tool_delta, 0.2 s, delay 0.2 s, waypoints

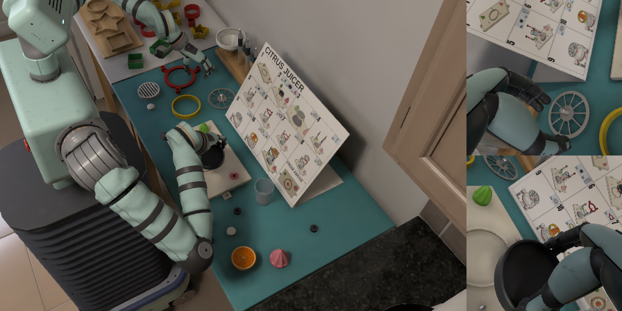R -77 1084 798, 0 100 0, 66 0 75, 81, tips 13 -7 104, 18 87 105, 3 87 106. L -126 1068 1118, 0 100 0, -98 0 19, 43, tips 12 -12 105, 17 -67 105, 3 -67 105. Base. Camera 1999, -1 81 59, 100 1 0

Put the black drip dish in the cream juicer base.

R554525554500500499488t501518503i499487503m500494501 L500501500500500500501t501501500i500500500m500500500 B500500500
